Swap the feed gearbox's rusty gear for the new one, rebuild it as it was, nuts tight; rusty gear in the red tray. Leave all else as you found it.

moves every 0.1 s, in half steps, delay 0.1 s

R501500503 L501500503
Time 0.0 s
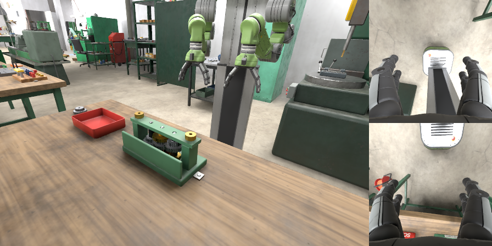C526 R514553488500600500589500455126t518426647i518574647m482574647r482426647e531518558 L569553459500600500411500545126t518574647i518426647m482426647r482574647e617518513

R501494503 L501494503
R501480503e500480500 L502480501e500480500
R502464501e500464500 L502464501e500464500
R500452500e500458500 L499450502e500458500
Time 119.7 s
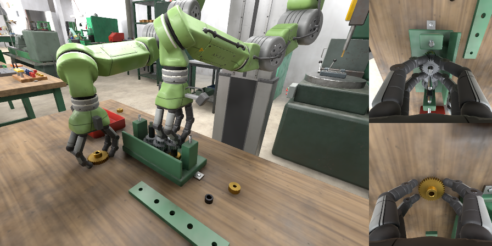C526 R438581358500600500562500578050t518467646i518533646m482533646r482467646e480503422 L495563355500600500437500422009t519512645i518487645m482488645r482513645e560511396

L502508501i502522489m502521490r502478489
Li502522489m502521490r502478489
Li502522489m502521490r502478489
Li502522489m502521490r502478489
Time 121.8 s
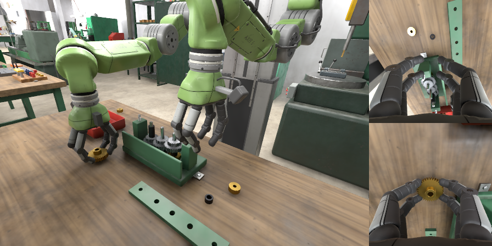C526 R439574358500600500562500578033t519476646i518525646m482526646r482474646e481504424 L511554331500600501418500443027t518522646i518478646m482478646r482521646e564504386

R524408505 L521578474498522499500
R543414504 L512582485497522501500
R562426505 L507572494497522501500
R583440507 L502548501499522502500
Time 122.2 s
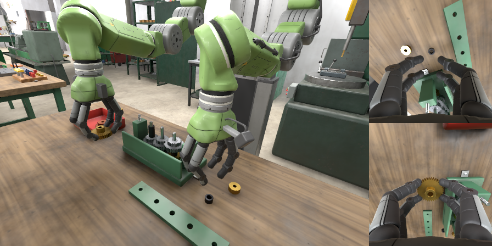C526 R448557359500600500562500578033t519476646i518525646m482526646r482474646e486504427 L514570326500600500409501458027t518522646i518478646m482478646r482521646e565510385

R597454510 L500524504499522502500
R605468511 L501508503
R608480510 L503500503498504499500
R608490510 L501498503
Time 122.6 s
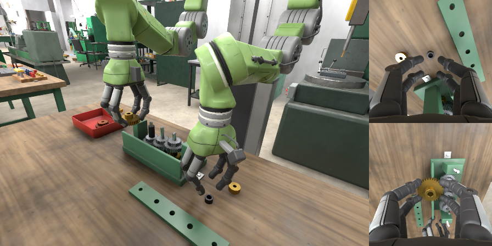C526 R470550361499600500562501578033t519475646i518525646m482526646r482474646e497507431 L515574327500600500405500468027t518522646i518478646m482478646r482521646e565511385

R601498509
R571510506
R539520504
R516514502
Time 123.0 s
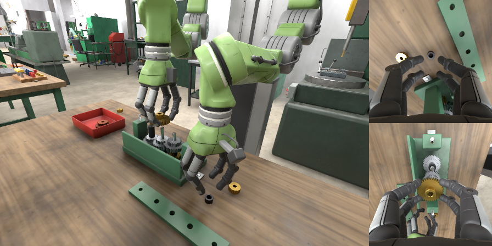C526 R485552362499600500562500578033t519475646i518525646m482526646r482474646e504510435 L515574327500600500405500468027t518522646i518478646m482478646r482521646e565511385

R505504504
hold
hold
Ri501476491m501475491r501525491
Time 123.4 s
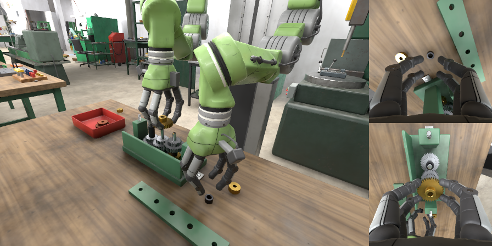C526 R486553362500600500562500578033t519475646i518525646m482526646r482474646e504510435 L514574327500600500405500468027t518522646i518478646m482478646r482521646e565511385

Ri501476491m501475491r501525491
Ri501476491m501474490r501525491
R502496501i501476491m501474490r501525491
Ri501477491m501474490r501525491
Ri501477491m502475491r502525491
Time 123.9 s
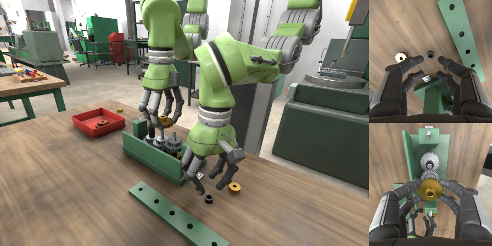C526 R486553362500600500562500578033t519475646i518525646m482526646r482474646e504510435 L514574327500600500405500468027t518522646i518478646m482478646r482521646e565511385

Ri502477492m502475491r502525492
Rt499517494i502477492m502474491r502525491
R500500504i502477492m502474491r502525491 L501508503
R500502504i502477492m502474491r502525491 L501528503
R499508504i502477492m502475491r502525491 L500536504
R499514502i502477491m502474490r502525491 L501530503499500502500
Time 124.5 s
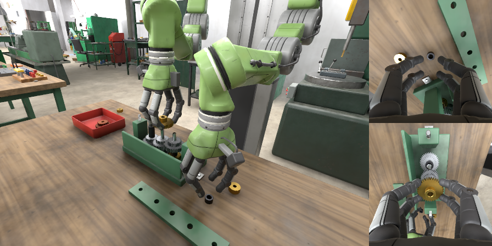C526 R486554362500600500562500578033t519475646i518525646m482526646r482474646e504511435 L515578327501600500405501468027t518522646i518478646m482478646r482521646e565512385

R499526502i502477491m502474490r502525491 L501518503
R501538503i502477492m502474491r502525491 L501506503
R502548505i502476492m502474491r502524492
R504534501
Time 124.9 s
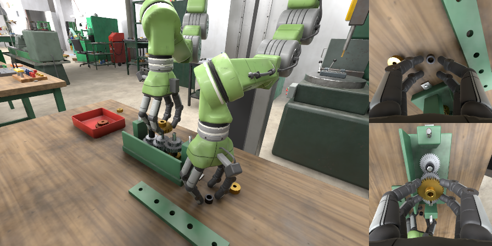C526 R485560363500600500562500578033t519475646i518524645m482526646r482474646e504514436 L514581327500600500405500468027t518522646i518478646m482478646r482521646e565513385

R504516501m500475491r500525491
R503506503 Lr500501500
hold
R504498501 Li500499501m500499501
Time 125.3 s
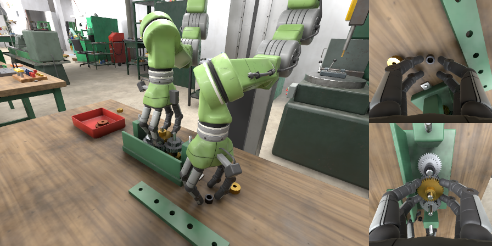C526 R485564363500600500562500578033t519476646i518525645m482526646r482474646e504515436 L514581327500600500405500468027t518522646i518478646m482478646r482522646e565513385

hold
hold
Rt500509498i500488497m500487497r500513497 Lt500495500i500505500m500505500r500495500
Rt500499500i500499500m500499500r500501500 Lt500490500r500490500
R504496501i500501500m500501500r500499500 Lt500496500i500506500m500505500r500490500
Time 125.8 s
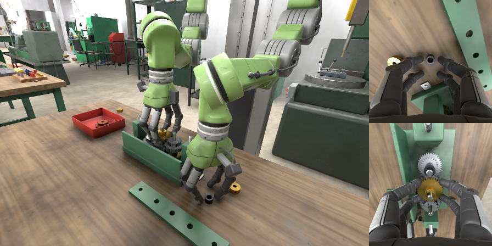C526 R486564363500600500562500578034t519475646i518525646m482526646r482474646e504515436 L514581327500600500405500467023t518519646i518480647m482480647r482520646e565513385

R504492501t500499500i500501500m500501500r500499500 Lt500495500i500505500m500505500r500495500
R502468501t500499500i500502500m500502500r500499500 Lt500501500i500501500m500505500r500497500
R499444502t500499500i500502500m500503500r500498500 Lt500499499i500502499m500501499
R492440505500494500500t499498500i500502500 Lt500493497i500512496m500509496r500490496
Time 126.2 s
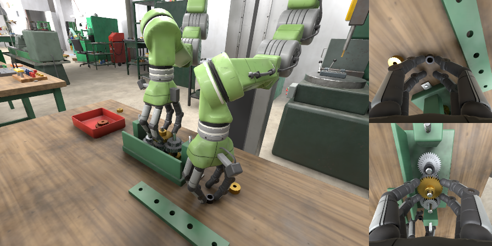C526 R486559362500600500562500578039t520472646i518527646m482528646r482472647e504513436 L515581327500600500405500467017t518515647i518482647m482486647r482512646e565513385

R479448509500486500500t499498500i500502500 Lt500485494i500521491m500518491r500481491
R450468519502480501500t499498500i500502500m500501500r500499500 Lt500482492i500526488m500522489r500477488
R421486532502476501500 Lr500483491
R408498544500474500500 L499498502t500482492i500526488r500483491
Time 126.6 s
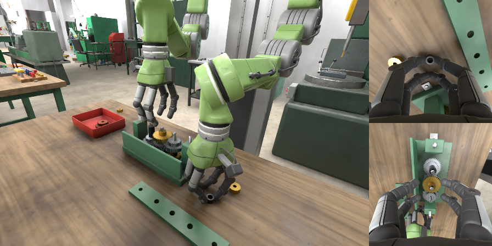C526 R478550365500600500553500585044t519470646i518530646m482530646r482470647e500508436 L515581327500600500405500467013t518513646i518484646m482493643r482504643e565513385

R410500551500474500500 L499494502
R414498557500476500500i500501500 L499484502
R418498562500476500500 L501474503t500485493i500523490m500514494r500487493
R425498572502474501500 L501468503t500491497i500515495m500506498r500494498
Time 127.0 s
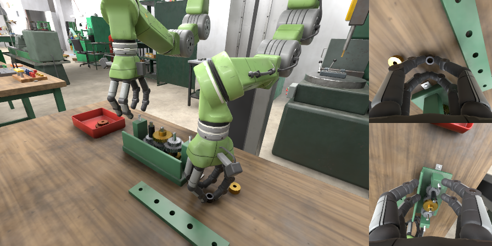C526 R458550376501600500536500593045t518469646i518530646m482530646r482470647e494507443 L514579327500600500405500467013t518513646i518484646m482493643r482504643e565512386

R431498578501474503500 L502464501t500493497i500512496m500504499r500497499
R435498584499476502500 L501452503500506500500
R443498587500476500500 L500442504500512500500t500492497r500496498
R451500593502474501500 L497432507500516500500t500491496i500514495m500506497r500494497
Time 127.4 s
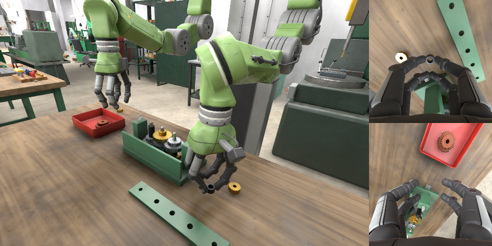C526 R442550394500600500517500599045t518469646i518531646m482530646r482470647e491507452 L514570327499600500404499470014t518514646i518484646m482492644r482505644e566509386

R459500595502474501500 L495428513501518498500t500490496i500515494m500507497r500493496
R467502597502476501500 L490428520501518498500t500488495i500518493m500510496r500490495
R472504599501476503500 L485432528500520500500t500486494i500520492m500512495r500488494
R478510601501474503500 L478452545502520501500t500484493i500523490m500514493r500486493
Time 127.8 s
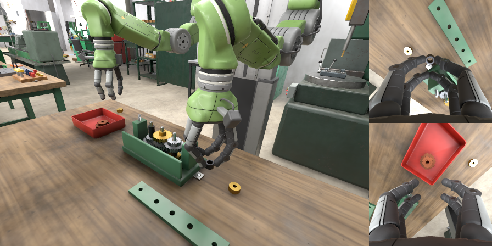C526 R433551415500600500498500600045t518469646i518531646m482530646r482470647e494506462 L512555330500600499401499484014t518514646i518484646m482493644r482504644e565503387

R484514601502474501500 L469470559503522499500t500483492i500525489m500516492r500484491
R491522600503476499500 L461486573501524498500t500482491i500526487m500517490r500483490e487490527
R497532597502476501500e512502518 L454496585500524500500t500487494i500518492m500510495r500490495e491494533
R502546584500474500500 L453504589500524500500t500492497i500512496m500503499r500496499
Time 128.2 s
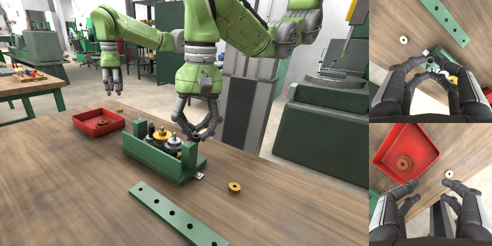C526 R430555437500600500479500598045t518469646i518531646m482530646r482470647e499507470 L505549344500600500400500501013t518513646i518485646m482493643r482504643e563501393

R506556569499474502500 L455506581500524500500t500491497i500513495m500505498r500495498
R505564547502476501500 L469514557502524501500t500492497i500512496m500504499r500496498
R504564527502476501500 L485522528502522501500t500490496i500515494m500507497r500493496
R502544511502476501500 L496516509502514501500t500491497i500512496m500505498r500496498
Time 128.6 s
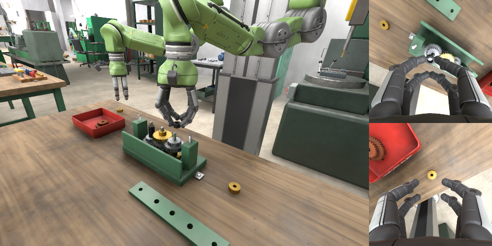C526 R430568450501600500460500592045t518469646i518531646m482530646r482470647e504512473 L496552359500600500402501519014t518514647i518484647m482492644r482505644e561503398

R503522503500476500500 L502504501
R504508501499486502500
hold
hold
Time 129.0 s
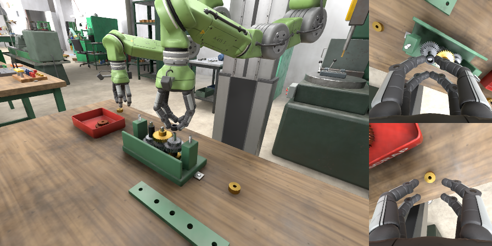C526 R430573451500600500449500586045t518469646i518531646m482530646r482470647e505513473 L495553360500600500403500523014t518514647i518484647m482492644r482505644e561503398

R502498501500500500500 Lt500492496m500504498
Lt500493497i500511496m500503499r500497499
hold
Lt500492497i500512496m500504498r500496498
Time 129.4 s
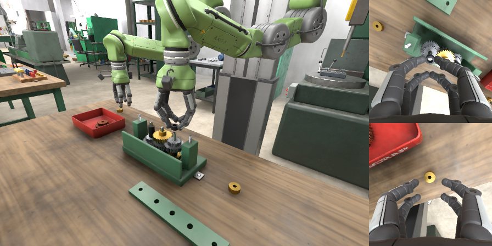C526 R430573451500600500448500586045t518469646i518531646m482530646r482470647e504513473 L495553360500600500403500523014t518514647i518484647m482492644r482505644e561503398

R503498499
hold
R504498500 Li500513495
Lm500505498
hold
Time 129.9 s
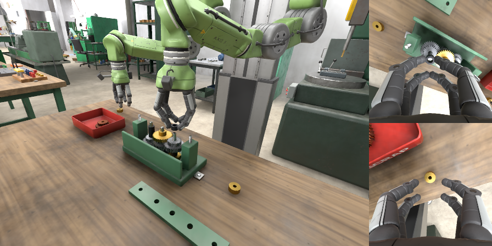C526 R431573451500600500449500586045t518469646i518531646m482530646r482470647e505513473 L495553360500600500403500523014t518514647i518484647m482492644r482505644e561503398

hold
L502510501
L502522501
L502528501499500502500
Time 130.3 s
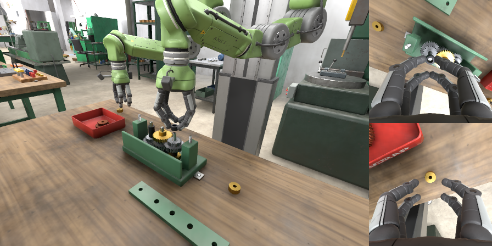C526 R431573451500600500449500586045t518469646i518531646m482530646r482470647e505513473 L495555360500600500403500523014t518514647i518484647m482492644r482505644e561504398

L503528499
L503524499
L502516501
L504508501
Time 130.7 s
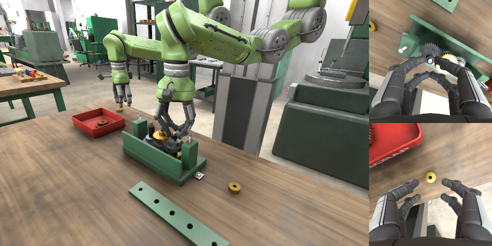C526 R431573451500600500449500586045t518469646i518531646m482530646r482470647e505513473 L495561359500600500403500523014t518514647i518484647m482492644r482505644e562506398

hold
L502500501
L502500501
Lt500493498i500509497m500503499
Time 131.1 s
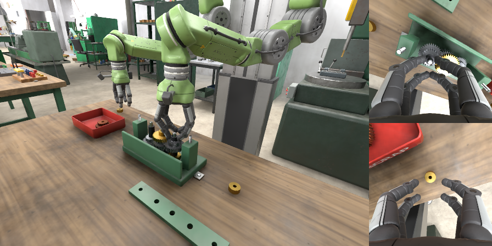C526 R431573451500600500449500586045t518469646i518531646m482530646r482470647e505513473 L495561360500600500403500523014t518514647i518484647m482492644r482505644e562507398

Lt500498499i500503499m500501499r500499499
L502498501t500501500i500499500m500499500r500501500
L502496501t500501500i500499500m500499500r500501500
L502492501t500502500i500498500m500498500r500502500
L502470501t500502500i500498500m500497500r500503500
